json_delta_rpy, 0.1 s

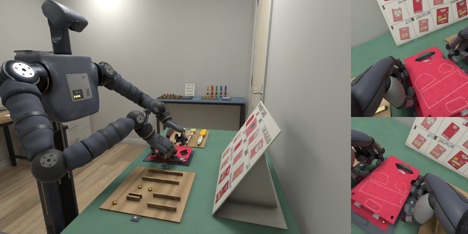R 485 40 25, -15 31 -94, 98 19 -10, 17, tips 17 25 106, 17 70 108, 7 44 75, -10 40 66, -21 39 60. L 500 170 22, 6 -34 -94, -100 -6 -4, 17, tips 16 -24 106, 17 -70 108, 6 -43 74, -10 -41 66, -22 -39 60. Camera 798 -727 412, -31 92 -24, 95 31 -2

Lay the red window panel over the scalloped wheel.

{"right": {"position": {"x": -0.4, "y": 2.7, "z": -3.1}}, "left": {"position": {"x": -0.4, "y": 2.7, "z": -1.9}, "grip": 0.17}}
